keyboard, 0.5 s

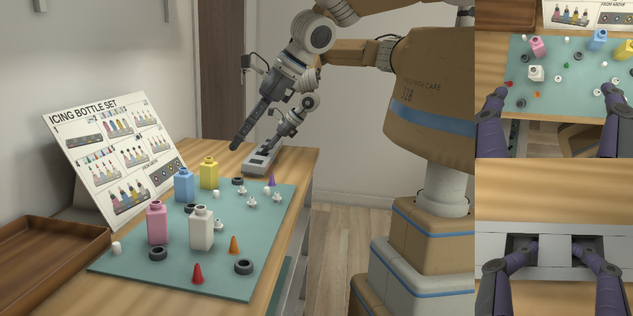R 96 386 1287, -60 78 17, 28 1 96, 38, tips 0 -26 145, 0 29 147. L 10 187 742, -54 84 11, 20 0 98, 126, tips 0 75 146, 0 -74 147. Base. Camera 425, 0 30 95, 100 0 0

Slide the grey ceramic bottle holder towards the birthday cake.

R> d29 f3 s9 x15
